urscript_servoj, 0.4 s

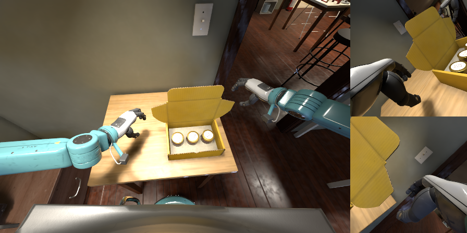R joints 51 70 -64 112 32 -21 42, 540 -264 957, 41 20 -89, 80 40 45, 53, tips 15 13 125, 21 81 126, 4 81 125. L joints 54 62 -90 136 -13 -56 89, 414 148 908, 35 -22 -91, -88 26 -40, 54, tips 15 -12 125, 21 -81 125, 4 -81 125. Torso joints 325. Base. Camera 134 1 1370, 58 1 -81, 1 -100 0
servoj([0.8903, 1.2196, -1.1114, 1.9540, 0.5652, -0.3588, 0.7300]) # right
rq_move(113) # right
set_thumb([0.015, 0.013, 0.125]) # right
set_index([0.021, 0.081, 0.126]) # right
set_middle([0.004, 0.081, 0.125]) # right
servoj([0.9369, 1.0740, -1.5636, 2.3817, -0.2261, -0.9794, 1.5505]) # left
rq_move(111) # left
set_thumb([0.015, -0.012, 0.125]) # left
set_index([0.021, -0.081, 0.125]) # left
set_middle([0.004, -0.081, 0.125]) # left
set_torso([0.325])
set_base([0.000, 0.000, 0.0000])

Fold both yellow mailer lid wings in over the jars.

servoj([0.8883, 1.2184, -1.1108, 1.9534, 0.5626, -0.3594, 0.7311]) # right
rq_move(112) # right
set_thumb([0.015, 0.012, 0.125]) # right
servoj([1.0953, 0.9594, -1.5087, 2.2856, -0.0706, -1.0849, 1.4638]) # left
rq_move(109) # left
set_thumb([0.015, -0.011, 0.125]) # left
set_index([0.021, -0.082, 0.125]) # left
set_middle([0.004, -0.082, 0.125]) # left
